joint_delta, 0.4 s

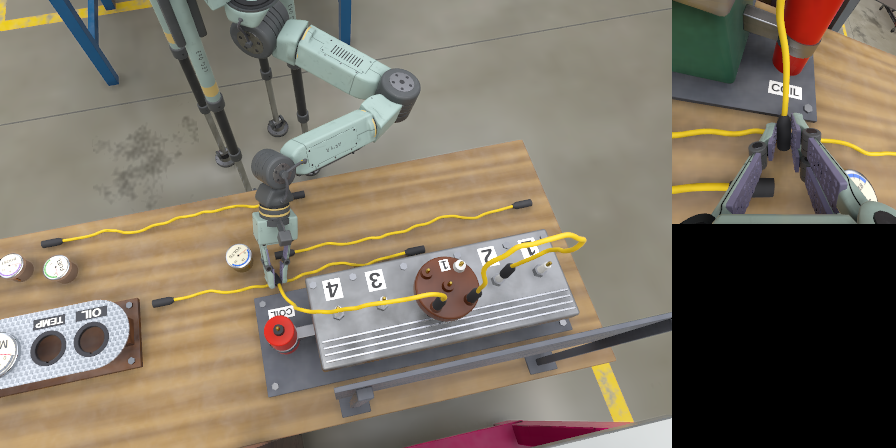R joints -33 81 80 123 125 76 -76, 719 -283 33, 53 -41 -74, -31 -91 28, 17. Torso joints 566. Base. Camera 1036 -333 1022, -32 21 -92, 57 82 -1

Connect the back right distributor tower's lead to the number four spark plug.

R503515483507499513492483
